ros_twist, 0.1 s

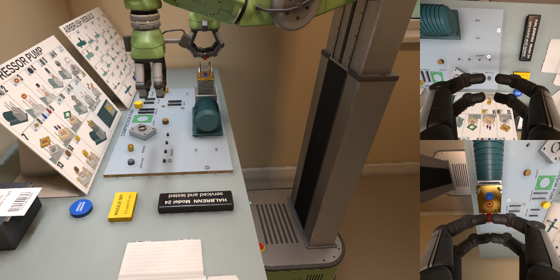R 360 -58 1012, 0 -14 -99, 100 1 0, 3, tips 18 -10 130, 18 9 130, -18 6 129, -18 -6 129. L 490 238 1010, 0 0 -100, -1 100 0, 14, tips 18 15 131, 18 -15 131, -18 -15 130, -18 15 131. Base. Camera 390 846 1278, -4 -83 -55, -100 5 0

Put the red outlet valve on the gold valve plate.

right_twist: {linear: {x: -0.006, y: 0.003, z: -0.122}, angular: {x: 0.00, y: 0.00, z: 0.00}}
right_gripper: {position: 0.000}
right_thumb: {thumb_x: 0.000, thumb_y: 0.000, thumb_z: 0.000}
right_index: {index_x: 0.000, index_y: 0.000, index_z: 0.000}
right_middle: {middle_x: 0.000, middle_y: 0.000, middle_z: 0.000}
right_ring: {ring_x: 0.000, ring_y: 0.000, ring_z: 0.000}
left_twist: {linear: {x: 0.000, y: 0.000, z: 0.000}, angular: {x: 0.00, y: 0.00, z: 0.00}}
left_gripper: {position: 0.014}
left_thumb: {thumb_x: 0.000, thumb_y: 0.000, thumb_z: 0.000}
left_index: {index_x: 0.000, index_y: 0.000, index_z: 0.000}
left_middle: {middle_x: 0.000, middle_y: 0.000, middle_z: 0.000}
left_ring: {ring_x: 0.000, ring_y: 0.000, ring_z: 0.000}
cmd_vel: {linear: {x: 0.000, y: 0.000}, angular: {z: 0.00}}
